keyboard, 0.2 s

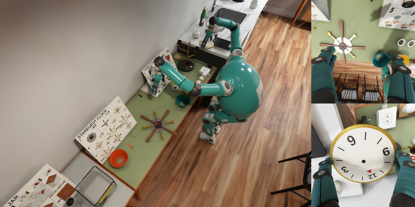R 513 1057 1557, -1 100 0, -65 -1 -76, 126, tips 0 -80 143, 12 80 143, -12 80 142. L 24 1006 930, 0 100 0, 49 0 87, 126, tips 0 75 145, 12 -74 147, -12 -74 147. Base. Camera 1298, 0 80 60, 100 0 0

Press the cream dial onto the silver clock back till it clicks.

B 0 7 0.1
